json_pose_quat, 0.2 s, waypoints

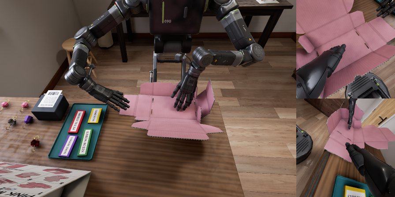R 466 -325 806, 2 7 -100, 18 98 7, 28, tips 55 104 74, 27 143 97, 4 150 106, -18 145 98, -40 122 87. L 368 19 820, -45 -31 -84, -89 14 42, 31, tips 55 -104 75, 27 -144 97, 8 -156 99, -20 -147 90, -40 -122 86. Base. Camera 1008 -70 1454, -67 -8 -74, -7 100 -4
{"right": {"position": [0.466, -0.325, 0.806], "rotation": [0.006, 0.090, 0.995, 0.037], "gripper": 0.028, "thumb": [0.055, 0.104, 0.074], "index": [0.027, 0.143, 0.097], "middle": [0.004, 0.150, 0.106], "ring": [-0.018, 0.145, 0.098], "little": [-0.040, 0.122, 0.087]}, "left": {"position": [0.368, 0.019, 0.820], "rotation": [0.279, 0.654, -0.701, -0.041], "gripper": 0.031, "thumb": [0.055, -0.104, 0.075], "index": [0.027, -0.144, 0.097], "middle": [0.008, -0.156, 0.099], "ring": [-0.020, -0.147, 0.090], "little": [-0.040, -0.122, 0.086]}, "base": [0.000, 0.000, 0.000]}

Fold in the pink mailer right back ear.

{"right": {"position": [0.468, -0.325, 0.805], "middle": [0.004, 0.152, 0.104], "ring": [-0.018, 0.145, 0.097], "little": [-0.040, 0.123, 0.084]}, "left": {"position": [0.365, 0.022, 0.809], "rotation": [0.308, 0.653, -0.688, -0.075], "gripper": 0.016, "index": [0.027, -0.143, 0.096], "middle": [-0.003, -0.146, 0.109], "ring": [-0.025, -0.146, 0.093], "little": [-0.040, -0.123, 0.085]}}
